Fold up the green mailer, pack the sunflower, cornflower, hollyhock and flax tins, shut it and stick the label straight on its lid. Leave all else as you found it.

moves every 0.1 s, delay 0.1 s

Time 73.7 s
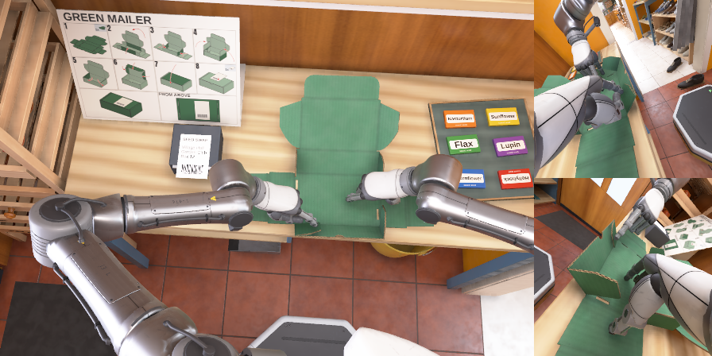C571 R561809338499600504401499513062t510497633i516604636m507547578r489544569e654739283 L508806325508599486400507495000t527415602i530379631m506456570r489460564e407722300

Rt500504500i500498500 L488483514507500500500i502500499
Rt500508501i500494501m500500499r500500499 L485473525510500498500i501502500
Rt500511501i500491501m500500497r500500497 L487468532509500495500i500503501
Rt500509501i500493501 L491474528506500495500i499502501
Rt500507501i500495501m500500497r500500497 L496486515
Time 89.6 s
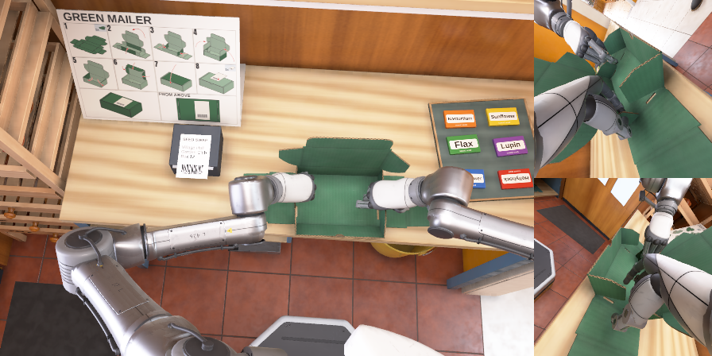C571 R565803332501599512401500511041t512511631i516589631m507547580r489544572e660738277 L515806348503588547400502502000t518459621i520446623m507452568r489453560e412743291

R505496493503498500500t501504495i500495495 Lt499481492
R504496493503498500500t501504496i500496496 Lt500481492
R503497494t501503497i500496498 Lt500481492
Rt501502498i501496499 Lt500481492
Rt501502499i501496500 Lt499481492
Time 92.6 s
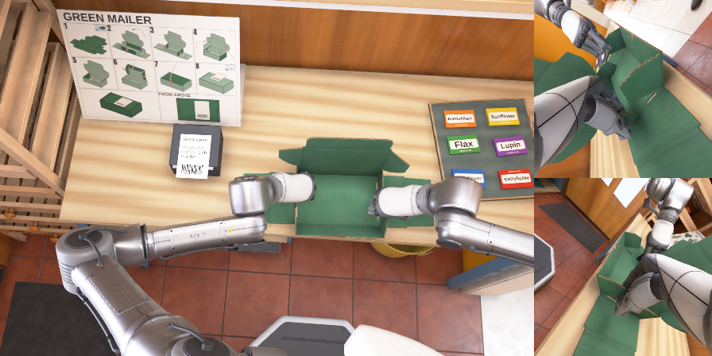C571 R567801329501599517400499509000t518542622i520555623m507547575r489544566e664737273 L515806348503588547400502502000t518460621i520446623m507452568r489453560e412743291

Rt502519491m500500497r500501497 Lt499481492
R500499499t502519491m500500497r500501497 Lt499481492
Rt502519491m500500497r500501497 Lt499481491
Rt502519491m500500497 Lt499480491
R500500501t502519491m500501498r500501498 Lt499480492
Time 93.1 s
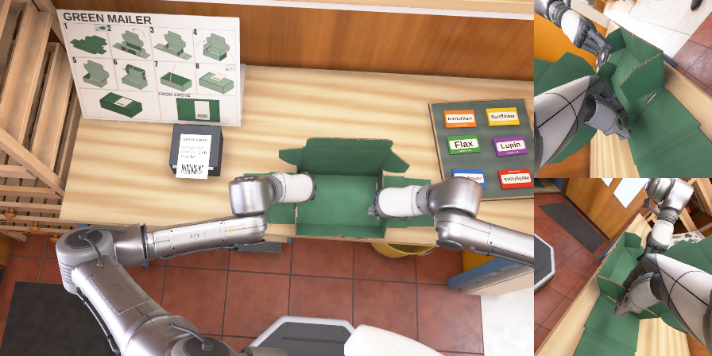C571 R567801329501599517400499509000t518542622i520555623m507547570r489545561e664737272 L516806348503588547400502502000t518460621i520446623m507452567r489453560e412743291

R500503506t502519491m500501498r500501499 Lt499480492
R499506509t502519491 Lt499480492
R499508510t502519491 Lt499480491
R500509509t502519491 Lt499480491
R501511508t502519491i504481488 Lt499480491
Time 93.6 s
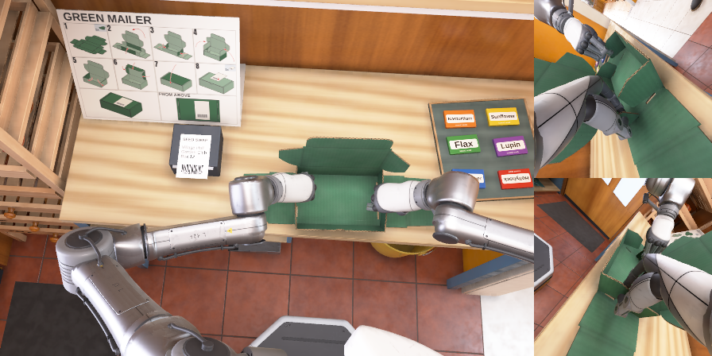C571 R567804333501599517400499509000t518541622i520555623m507548568r489546560e662737275 L516806348503588547400502502000t518460621i520446623m507452567r489453560e412743291

R500511507t502520491 Lt499480491
R500511505t502520491 Lt498480491
R500510503t502520491 Lt498480491
R500507501t502520491 Lt498480491
R500505500t502520491 Lt498480491
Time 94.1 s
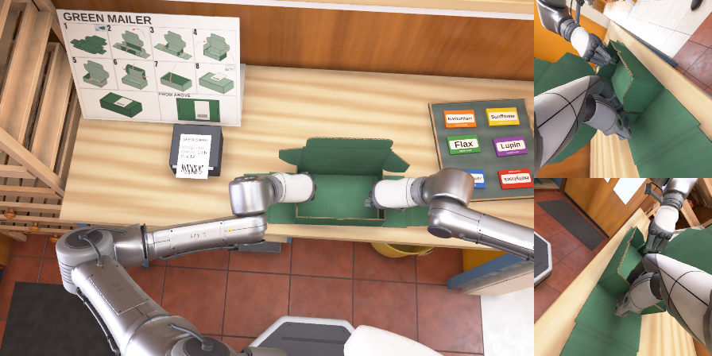C571 R567809336501599517400499509000t518541622i520555623m507548567r489546560e660739276 L516806348503588547400502502000t518460621i520446623m507452567r489453560e412743291

Rt502520491 Lt498480491
Rt502520491 Lt498480491
Rt502520491 Lt498480491
Rt502520491 Lt498480491
Ri502489494r499499505 Lt498480491
Rr498499505 Lt498480491
Rr498499506 Lt498480491
Ri501487493r499500506 Lt498480491
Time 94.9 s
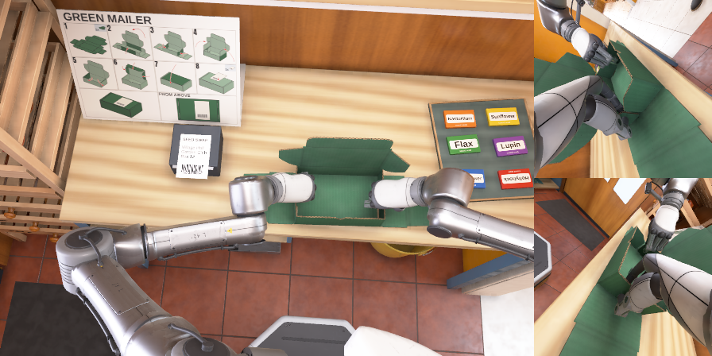C571 R567809336501599517400499509000t518542622i522555623m507548567r488545564e659739276 L516806348503588547400502502000t518460621i520446623m507452567r489453560e412743291

Rr500500506 Lt498480491
Ri500489495r500500506 Lt498480491
Ri502491496r500500505 Lt498480491
Lt498480491
Lt498480491
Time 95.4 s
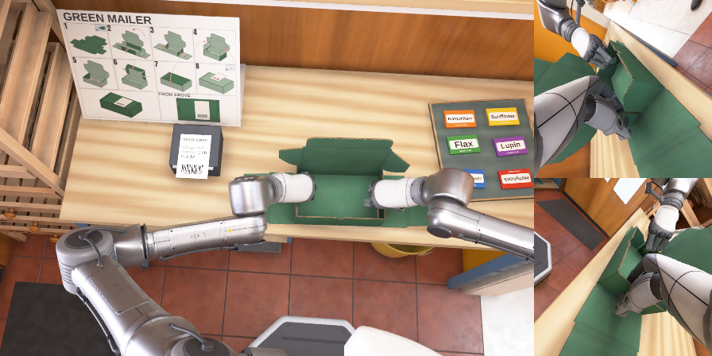C571 R567809336501599517400499509000t518542622i520556623m507548567r487545573e659739276 L516806348503588547400502502000t518460621i520446623m507452567r489453560e412743291

Lt498480491
Lt498480491
Lt498480491
Lt498480491
R500504499 Lt498480491
R500506499 Lt498480491
R500507499 Lt498480491
Lt498480491
Rr500498503 Lt498480491
Lt498480491
Lt498480491
Rr501498503 Lt498480491
R500508498i501492497 Lt498480491
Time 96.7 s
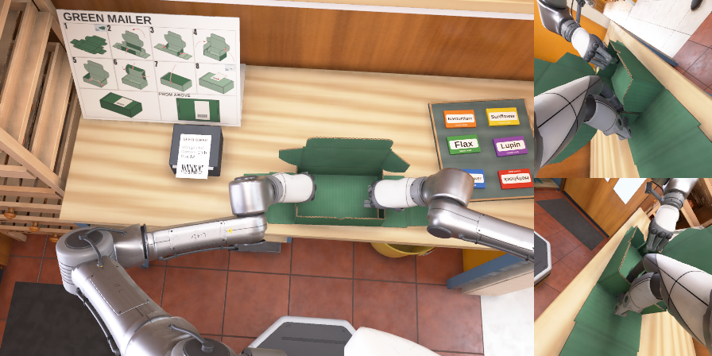C571 R567809336501598517400499509000t518543621i521556623m507549567r487543576e659739276 L516806348503588547400502502000t518460621i520446623m507452567r489453560e412743291

Rr502499503 Lt498480491
Lt497480491
Lt497480491
Lt497480491
Lt497480491
L500500500500500500500t497480491
Lt497480491
Lt497480491i504519487
Lt497480491
L500500500t497480491
Lt497480491
Lt497480491
Lt497480491
Lt498485494i503515491
Lt499495498i501505497
Lt500501500i500499500
hold
Lt500501500i500499500
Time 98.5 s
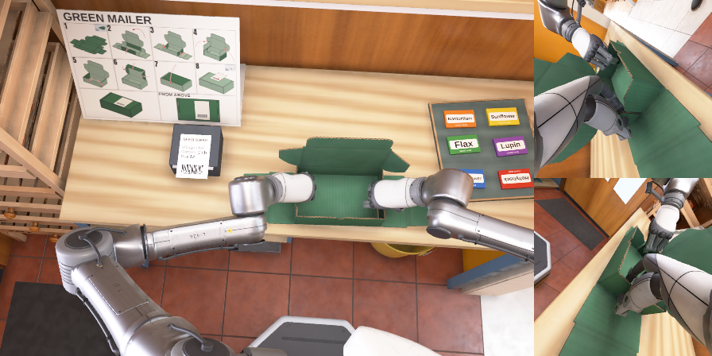C571 R567809336501598518400499509000t519543621i521557624m507549567r489542577e659739276 L515806348503588547400502502000t518462622i520444624m507452567r489453560e412743291

Lt500501500
Lt500503500i500498500
Lt499507500i499491500m500501504r500501503
Lt498510500i497483499m500501506r500501506
Lt498512501i498484500m500500506r500501506
Lt498512500i498487500m500500507r500501506
Lt498512502i499491500m500500506r500502505
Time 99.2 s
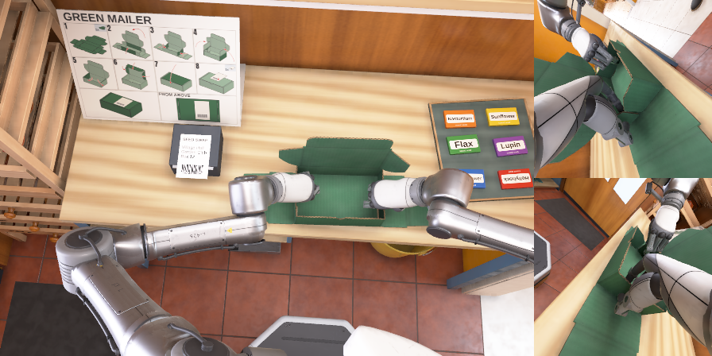C571 R567809336501598518400499509000t519543621i521557624m507549567r489542577e659739276 L515806348503588547400502502014t516471622i518429623m507453573r489454566e412743291

Lt498509503i499492500m500501505r500502504
Lt499505502
Lm499500502
Lt500499499m499500502
Lt501498498
Lt501497498m500500502
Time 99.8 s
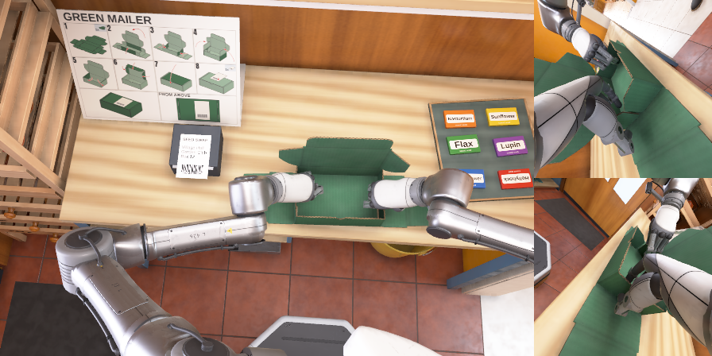C571 R567809336501598518400499509000t519543621i521557624m507549567r489542577e659739276 L516806348503588547400502502030t514482624i517418623m506453580r489457571e412743291

L500498499
L499489496
L498478492499500500500
L496472490497499500500m500500499
L493472491494499498500
L485477492487500496500
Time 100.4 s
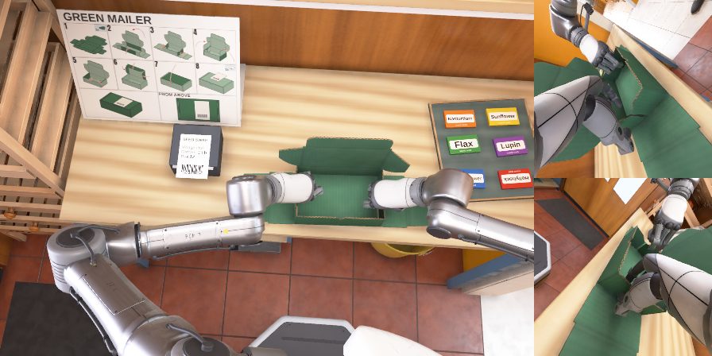C571 R567809336501598518400499509000t519543621i521557624m507549567r489542577e659739276 L514798345503589546400502502028t515480622i517418623m506453581r489457571e409738291

L476484493480500493500
L471489494476499492500
L470491496476497492500
L472495500481491493500
R502509498 L473501504486485495500
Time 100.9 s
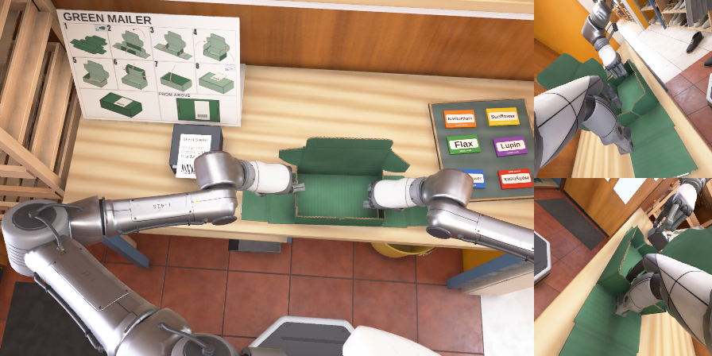C571 R567809336501598518400499509000t519543621i521557624m507549567r489542577e659739276 L502790340512598514401513498028t515480622i517418623m506453580r489457571e400712296

L475508507491479498500
L477511510494475500500
Rr498500505 L478514511497474501500
Rr498501506 L478515511498473501500
Rr498502507 L480516510499474502500
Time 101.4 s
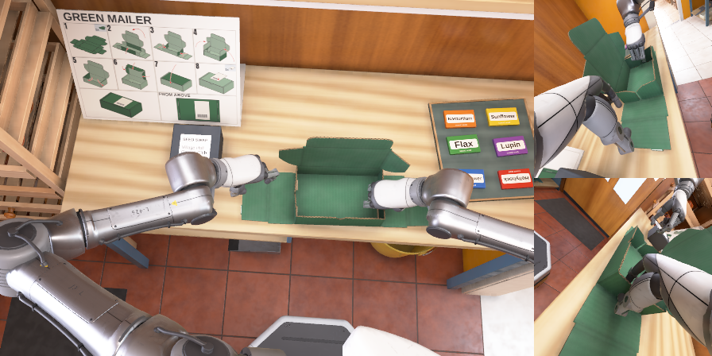C571 R567809336501598518400499509000t519543621i521557624m507549567r489541577e659739276 L489794344514599503410514458028t515480622i517418623m506453580r489457571e393716285

Rr499503508 L483519510500477502500
L490524507500484501500
L497528503501492501500
L500521501501497501500
hold
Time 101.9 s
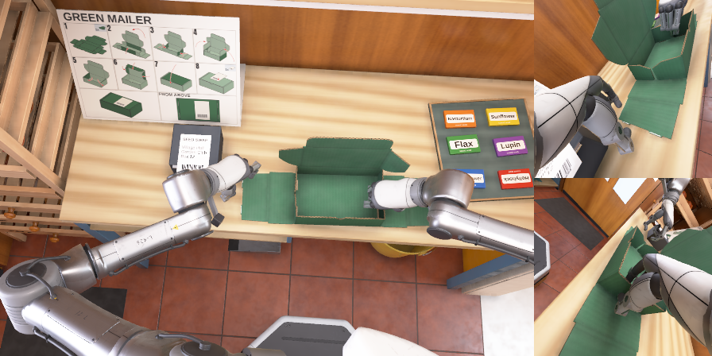C571 R567809336501598519400499509000t519543621i521557624m507549567r487541578e660740276 L482806348511599505429511430028t515480622i517418623m506453580r489457571e395734273

hold
L501500500
hold
L501504500
L501508499
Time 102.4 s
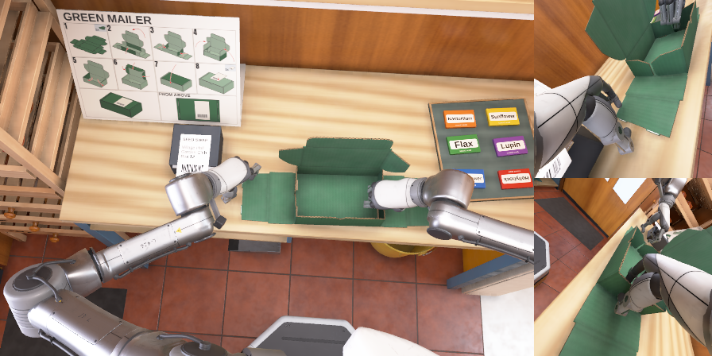C571 R567809336501598519400499509000t519543621i521557624m507549567r487541578e660740276 L482808348510599505430511430028t515480622i517418623m506453580r489457571e396736272

L502510499500499500500
L503510499
L502506500
hold
hold
